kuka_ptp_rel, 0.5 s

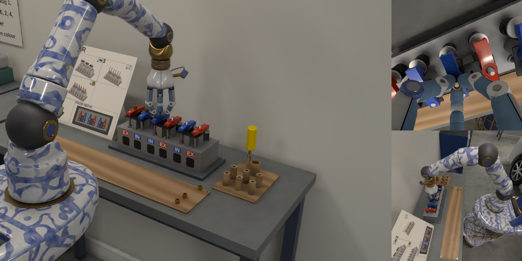R joints -6 35 -7 90 5 57 141, 568 11 144, 0 0 -100, -80 -61 0, 5, tips 0 -10 145, 9 5 146, -9 6 146. Torso joints 554. Base. Camera -567 -798 737, 78 46 -43, 52 -85 4

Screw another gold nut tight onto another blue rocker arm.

PTP_REL {A1 -0.86, A2 -0.20, A3 -1.25, A4 0.45, A5 0.96, A6 -0.52, A7 4.54}
GRIP(36.3)
